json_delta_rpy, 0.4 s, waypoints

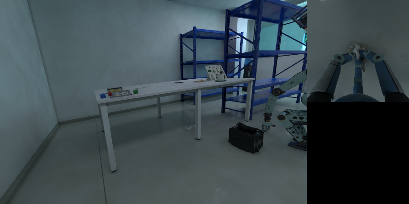R 356 -93 19, 3 -5 -100, 64 77 -2, 3, tips 0 -8 148, 8 6 148, -8 6 148. Base. Camera -283 2129 947, 84 -50 -22, -52 -85 -7

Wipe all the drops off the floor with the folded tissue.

{"arm": {"position": {"x": 0.6, "y": -0.9, "z": -0.3}, "rotation": {"roll": -0.1, "pitch": -0.1, "yaw": 0.0}, "grip": 0.00, "thumb": {"thumb_x": 0.0, "thumb_y": 8.0, "thumb_z": -4.0}, "index": {"index_x": -7.0, "index_y": -5.0, "index_z": -4.0}, "middle": {"middle_x": 7.0, "middle_y": -6.0, "middle_z": -4.0}}, "base": {"forward": -0.1, "left": 0.0, "turn_left": 0.0}}
